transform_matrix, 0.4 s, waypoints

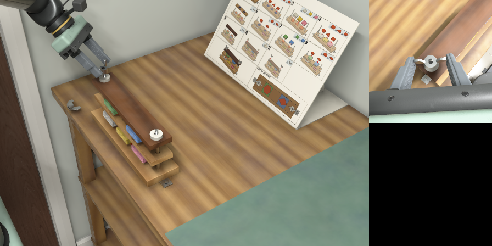R 464 202 982, 46 -45 -77, -71 -71 0, 49. Camera 90 -766 1662, 41 64 -65, 84 -54 0
matrix: 0.541 -0.708 0.455 0.464 -0.542 -0.707 -0.454 0.202 0.643 -0.001 -0.766 0.982; gripper: 0.049

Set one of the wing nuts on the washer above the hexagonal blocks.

matrix: 0.540 -0.708 0.455 0.464 -0.542 -0.706 -0.455 0.201 0.643 -0.001 -0.766 0.976; gripper: 0.039
